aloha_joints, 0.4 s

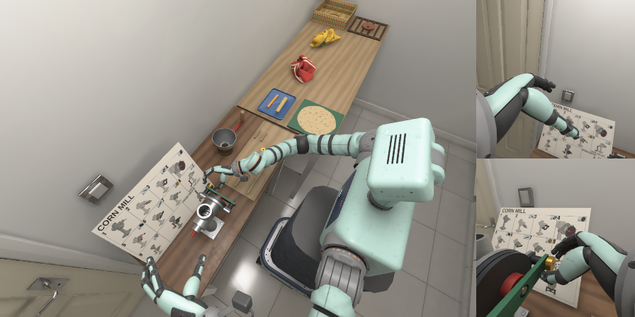R joints 56 13 -46 94 30 -61 105, 528 150 174, 16 76 -63, 97 -1 24, 39, tips 13 14 104, 17 64 105, 4 65 105. L joints -13 87 72 114 116 -81 100, 369 418 515, 61 -61 -50, -77 -60 -22, 81, tips 13 10 103, 18 -89 104, 3 -89 105. Torso joints 295. Base. Camera 244 391 982, 27 -43 -86, -85 -53 0
[-0.234, 1.524, 1.256, 1.991, 2.028, -1.409, 1.739, 1.00, 0.013, 0.010, 0.103, 0.018, -0.089, 0.104, 0.003, -0.089, 0.105, 0.970, 0.227, -0.811, 1.648, 0.529, -1.065, 1.831, 0.48, 0.013, 0.014, 0.104, 0.017, 0.064, 0.105, 0.004, 0.065, 0.105, 0.295, 0.000, 0.000, 0.000]

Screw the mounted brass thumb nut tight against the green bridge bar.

[-0.234, 1.523, 1.253, 1.991, 2.026, -1.406, 1.738, 1.00, 0.013, 0.010, 0.103, 0.018, -0.089, 0.104, 0.003, -0.089, 0.105, 0.771, 0.176, -0.845, 1.626, -0.355, -0.611, 1.811, 0.48, 0.012, 0.013, 0.105, 0.017, 0.064, 0.105, 0.003, 0.065, 0.105, 0.296, 0.000, 0.000, 0.000]
